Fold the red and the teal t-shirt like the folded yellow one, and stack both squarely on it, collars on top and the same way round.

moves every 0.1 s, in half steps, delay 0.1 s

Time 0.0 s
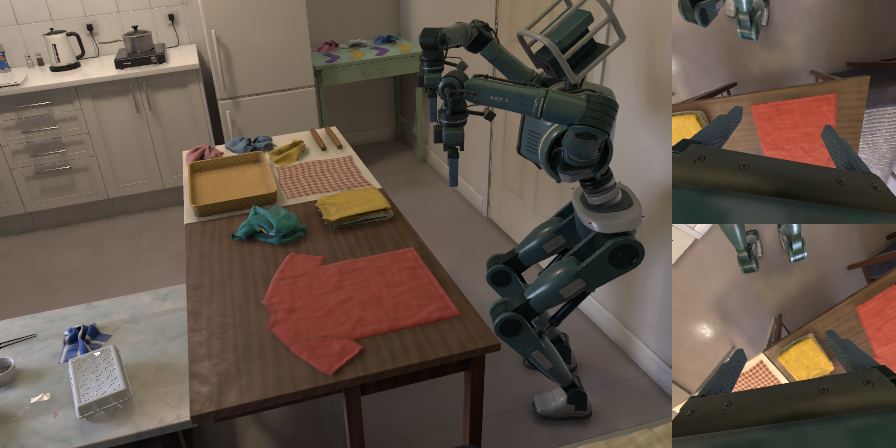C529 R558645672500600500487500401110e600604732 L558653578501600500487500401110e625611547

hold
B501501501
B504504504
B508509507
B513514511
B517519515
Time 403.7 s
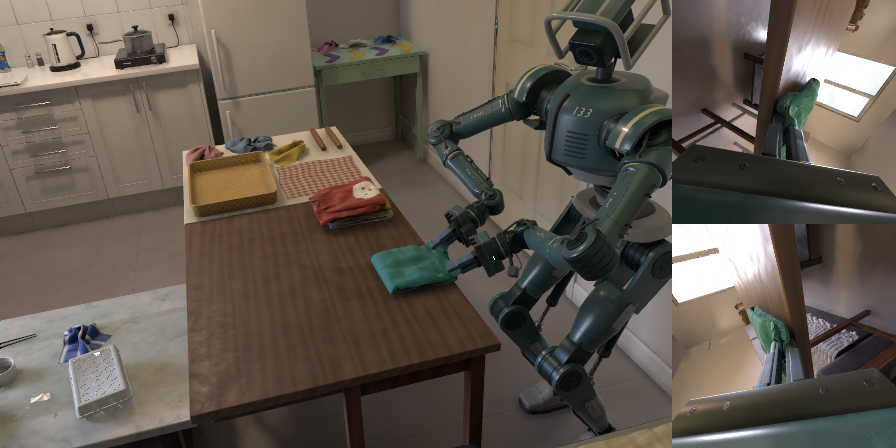C529 R546717599418541461541591510008e567668685 L554717569409541494459409489007e614668503

hold
R500500500500500500497 L500500500500500500497
hold
hold
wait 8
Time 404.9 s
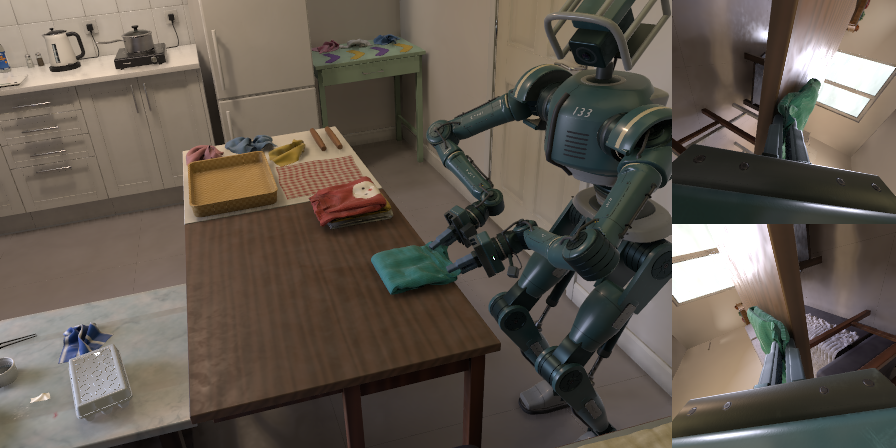C529 R546717598418541461541591510007e567668685 L554718570409541494459409489006e614668503

R501492502501500498500 L500492500499500498500
R502484501 L500482500
R500476500501500496500 L498476501501500496500e492480494
R500474500501500496500e490480503 L498476501e492478494
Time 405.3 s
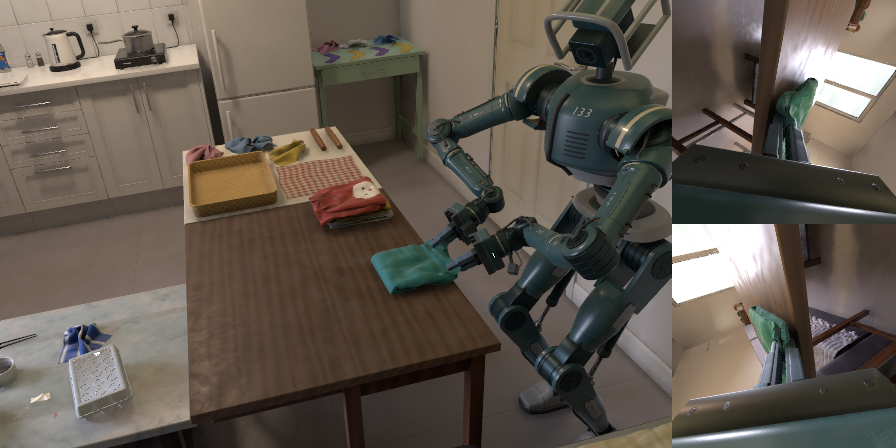C529 R547714598419543461543590510007e567667686 L554714570410544495457410489006e614666502

R501472502503500495500e490476503 L498472499501502496500
R502470501503500495500e491478505 L499468498501502496500
R500468500504500491500 L500466500502500491500
R500466500503500487500 L500464500505500486500
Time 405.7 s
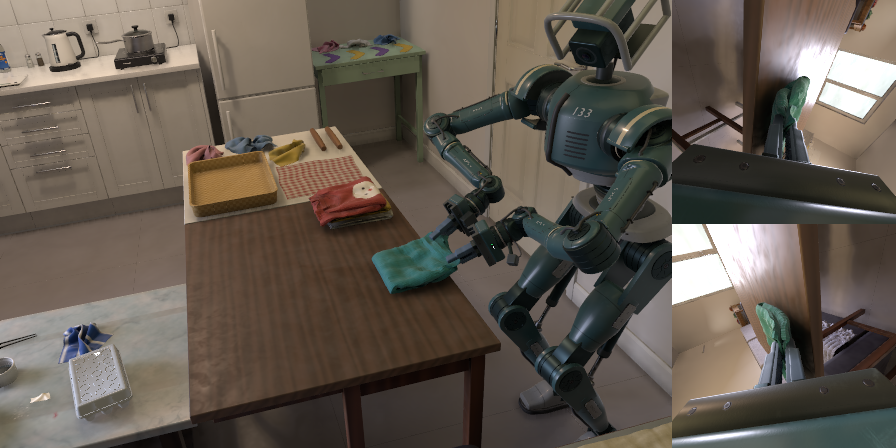C529 R547708599421548462547588512007e565662687 L554708569412547496454412489006e613661500

R500462500503500482500 L498462501505500482500
R500460500505500480500 L498460499505500482500
R500458500507500479500 L500458500505498480500
R500456500507500479500 L500456500504500478500
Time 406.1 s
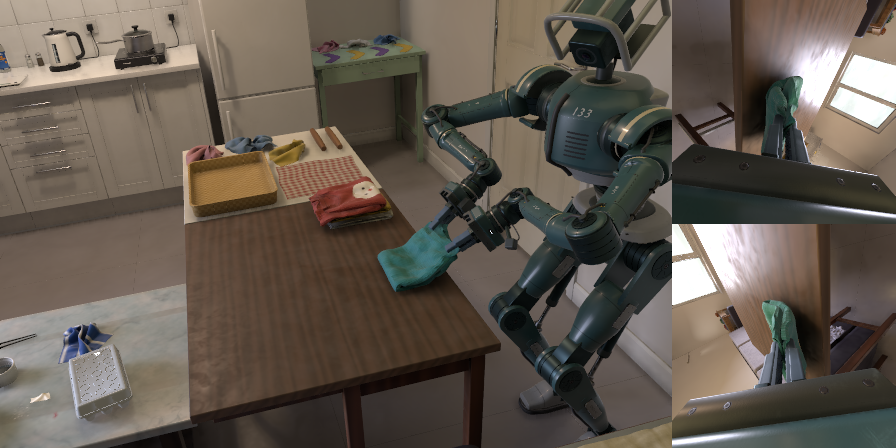C529 R547700599428559464559580515007e563655688 L554700569419559498442420485006e612653498

R500454500506500478500e489452507 L500454500504500478500
R500454500506500478500e491452505 L500454500506500478500
R502454499506500476500e493452504 L502454499506500476500
R502454501506500476500 L502452499506500476500
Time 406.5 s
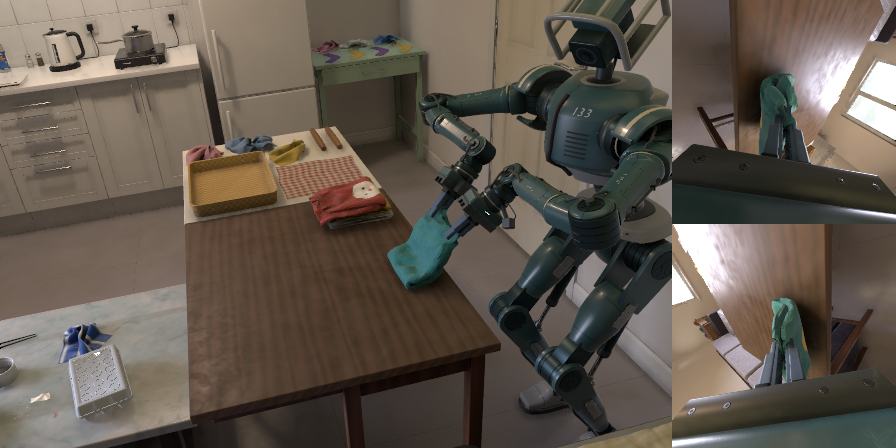C529 R547690599439572467571568518007e561645689 L554690569430572500429431483006e611644497

R505452503506500476500 L504452501508498475500
R509452504508500475500 L507452504508498475500
R511452503508500475500 L510452506506500476500
R514454505506500476500e498482494 L514452505506500476500e497458503
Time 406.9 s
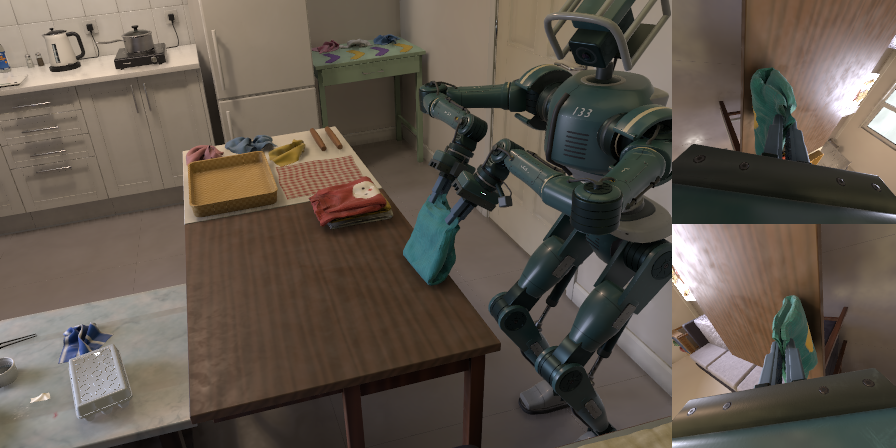C529 R549679599453583470582554521007e561637689 L556679570444583504418446480006e610636497

R516454506505500474500 L516454504507500473500
R519456507507500473500e499462496 L517454508507500473500e497480503
R518458505508500475500e501458496 L519458507506500476500e492478508
R519460507506500478500 L519460507506500478500e494470510
